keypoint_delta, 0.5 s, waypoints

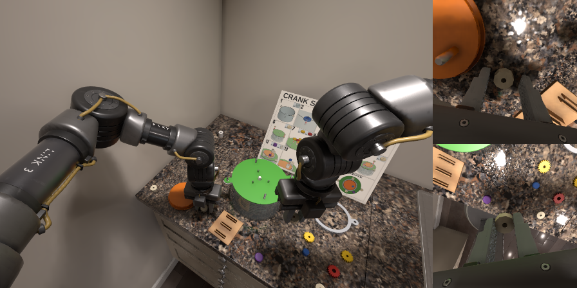R 182 456 231, 0 100 0, 100 0 5, 23. L -42 655 366, 0 100 0, 98 0 -21, 40. Base. Camera 673, 0 69 72, 100 0 0

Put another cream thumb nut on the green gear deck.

R501500501523500501476500498 L500500500461500509539500491 B500500500
